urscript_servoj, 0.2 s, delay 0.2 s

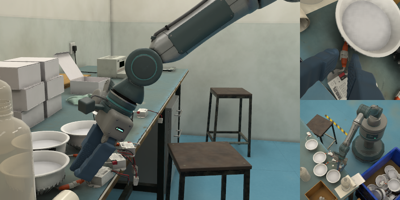R joints 27 44 81 5 23 159, 723 -347 37, 49 -21 -85, -20 -97 13, 21. Torso joints 24. Camera 967 272 325, -55 -81 -21, -83 56 1
servoj([0.4743, 0.7720, 1.4134, 0.0878, 0.3949, 2.7670])
rq_move(194)
set_torso([0.024])

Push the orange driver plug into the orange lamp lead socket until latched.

servoj([0.4294, 0.8986, 1.1355, -0.1532, 0.7766, 2.9012])
